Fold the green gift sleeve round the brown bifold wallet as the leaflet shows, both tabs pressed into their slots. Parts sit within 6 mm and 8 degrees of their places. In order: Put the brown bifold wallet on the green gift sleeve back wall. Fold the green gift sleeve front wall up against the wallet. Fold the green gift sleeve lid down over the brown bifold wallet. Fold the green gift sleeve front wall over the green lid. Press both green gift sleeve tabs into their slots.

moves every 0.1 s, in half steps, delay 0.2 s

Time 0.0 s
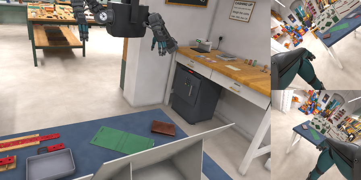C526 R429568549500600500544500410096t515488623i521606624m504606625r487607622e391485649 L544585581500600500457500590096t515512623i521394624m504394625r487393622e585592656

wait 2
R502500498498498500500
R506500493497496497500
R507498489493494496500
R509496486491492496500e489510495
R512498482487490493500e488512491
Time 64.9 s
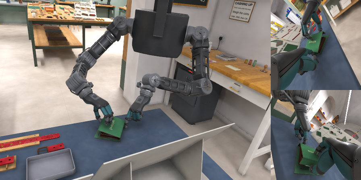C526 R479635437527593477582465454042t516519624i521577625m504574624r487578622e433603545 L516642450514598486566501575000t533422594i529389621m505460564r490462559e608613509

Rt499499500m499501500
Rt499499500m500502501
Rm500502501
hold
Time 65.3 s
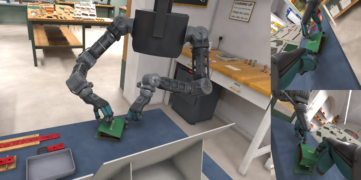C526 R479635437527593477582465454043t515518624i521577625m504575625r487578622e433603545 L516642450514598486566501575000t533422594i528390621m505460564r490462559e608613509

Rt499499501m500501500
Rm500501500
R499502503499502503500 L499500494
R498506505500502504500 L499500478
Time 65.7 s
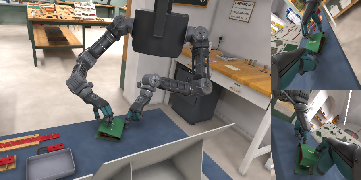C526 R479635437527593477582465454045t514516625i521577625m504577625r487578622e433603545 L516642450514598486566501575000t533422594i528390621m505460564r490462559e608613509

R499510507501502506500 L500500474
R499512503500502509500t501500499 L500500485
R501510502500502509500 L497502497
R503508501501502506500 L495502502
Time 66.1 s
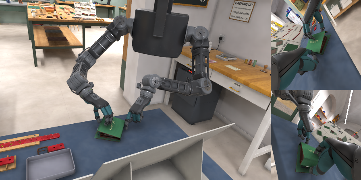C526 R478636438524594476582467453046t514516625i521577625m504578625r487578622e433603546 L516642446514598486566501575000t533422594i528390621m505460564r490462559e607612508

R502506499 L494500501
R502504499499500503500
hold
hold
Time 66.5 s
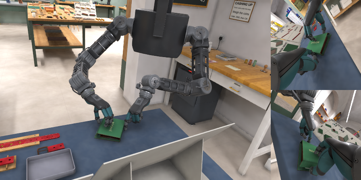C526 R478638438519595476583471452046t515516624i521577625m504577625r487578622e432603546 L515642446514598486566501575000t533422594i528390621m505460564r490462559e606612507

hold
R504502500501500497500 L498500501
R509502500502498495500i500501500 L496500502
R511502500500498496500 L496500502
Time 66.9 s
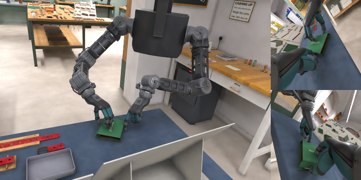C526 R479638438519595476583471452046t515516624i521577625m504577625r487578622e432603546 L515642446514598486566501575000t533422594i528390621m505460564r490462559e606612507

R508500499 L496500502i501500500
R506500499
Rt501503500 Li502500500
Ri500499500
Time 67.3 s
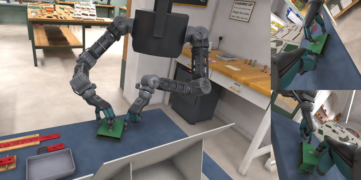C526 R480638438521595476583470453049t514514624i521578625m504577625r487578622e433604546 L514642446514598486566501575000t533422594i527391621m505460564r490462559e606612507

Rt502504501 Li503499500
Rt502505501
hold
Rt502506500
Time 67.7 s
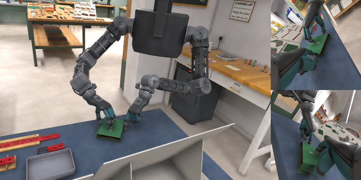C526 R480638438521595476583470453048t514514625i521577625m504577625r487578622e433604546 L514642446514598486566501575000t533422594i528391622m505460564r490462559e606612507

Li503498499
Rt502506499
R503504501
R504508500t502506499
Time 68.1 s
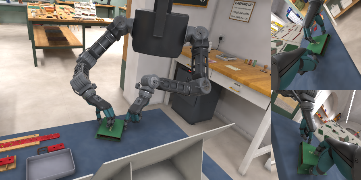C526 R480638438521595476583470453047t515515625i521577625m504577625r487578622e433604546 L514642446514598486566501575000t533422594i529390622m505460564r490462559e606612507

R506510499 Li503498498
R508510499i500501500
R509510500
R509510500t502507499i500502501 Li503497499
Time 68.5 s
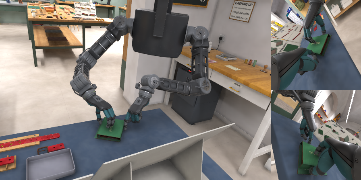C526 R481639438522595475583469453047t515515625i521576625m504577625r487578622e434604546 L514642446514598486565501576000t533422594i528392622m505460564r490462559e606612507

R512510501t502508499 Li503496499
R513508501
Rt503509499i501503501 Li503496498
Rt504510499
R503508503502500499500t504511499 Li504495498
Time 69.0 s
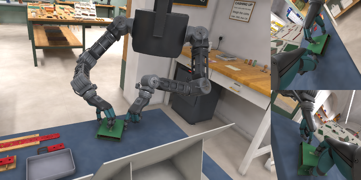C526 R481639437522594475583469453049t514513624i521577625m504577625r487578622e434604546 L514642446514598486565501576000t533422594i528392622m505460564r490462559e606612508

R501510502
R499508503502498499500t504511499
R499508503501498497500t503511499 Li504496498
R501508502t503510499i500499500
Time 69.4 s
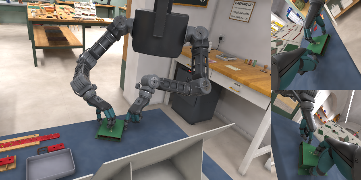C526 R481639438523594476582468453048t515515624i521579626m504577625r487578622e434604546 L515642446514598486565501576000t533422594i529390622m505460564r490462559e606612508

Ri500498499
Ri500497499
Ri500496499
Rm500498500
R501504502 L499500503
R499502503501500502500i499496500 L503500501i503496497
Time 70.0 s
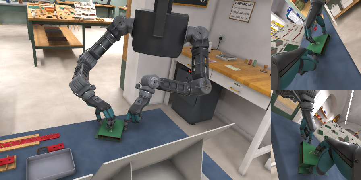C526 R481639438524594476582467454047t515517624i521579625m504578625r487578622e434604546 L515642446514598486565501576000t533422594i529390622m505460564r490462559e606612508

R495496502502500499500t503508499 L509500500
R490490502501498493500t503503500i499500501m501501500r500504500 L515496500i502497498
R485478500t502488501i500514500m501513500r500516500 L521482497
R481466502t500478501i500519500m500519500r500517500 L526466495i499500501
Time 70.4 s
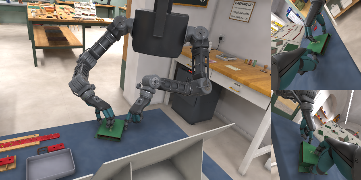C526 R480638438526594477582465454041t517521624i520577625m504578625r487579622e434604546 L516642446514598486566501575000t533422594i531387619m505460564r490462559e608612508

R475450502500502504500t498480500r500513500 L533446494i497503502
R466440502500504509500t497489499m499507499 L537434495
R464432503501502506500 L538426497
R464430503t499498500 L538426497e523476479
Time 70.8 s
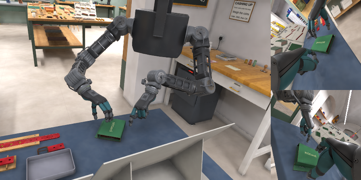C526 R475630439525594476582466454080t517501625i521595626m504596626r487596622e431602546 L522633446514598486566501575000t533422594i530388620m505460564r490462559e611611507

R471442504 L531438495i500501501
R479458503 L524454496
R487478501 L513474501
hold
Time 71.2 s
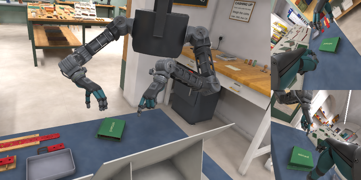C526 R468617439523594476582468453084t515497625i521596625m504596625r487596622e426597546 L530619445514598486566501575000t533422594i529390621m505460564r490462559e616607503

hold
hold
hold
R500500500
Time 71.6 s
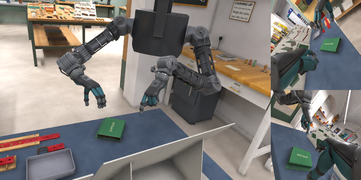C526 R467615439523594476582468453083t515497625i521596625m504596625r487596622e426595546 L531616445514598486566501575000t533422594i529390622m505460564r490462559e617606502

hold
hold
hold
hold
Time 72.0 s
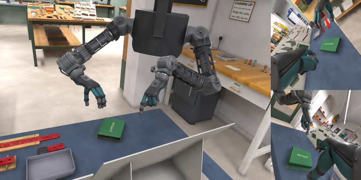C526 R467615439523594476582468453083t515498625i521596625m504596625r487596622e426595546 L531617445514598486566501575000t533422594i529390622m505460564r490462559e617606502

hold
hold
hold
hold
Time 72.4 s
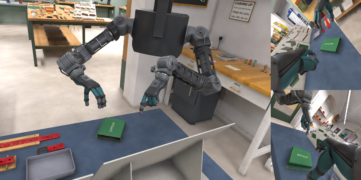C526 R467615439523594476582468453083t515498625i521596625m504596625r487596622e426595546 L531617445514598486566501575000t533422594i529390622m505460564r490462559e617606502

done
